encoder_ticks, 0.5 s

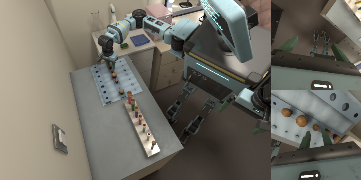R joints 100 97 -79 104 91 -87 -12, 357 -577 84, -1 0 -100, 33 -94 -1, 35. L joints 147 43 -83 114 126 -106 78, 362 180 342, 0 0 -100, 0 -100 0, 110. Torso joints 429. Base. Camera 758 58 818, -41 -40 -82, -69 73 -1
3188,3146,1147,3226,3084,1059,1908,35,3723,2540,1109,3345,3476,841,2931,110,429,0,0,2048

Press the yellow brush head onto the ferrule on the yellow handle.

3143,3141,1108,3224,3063,1144,1913,35,3723,2540,1109,3345,3476,841,2931,110,429,0,0,2048
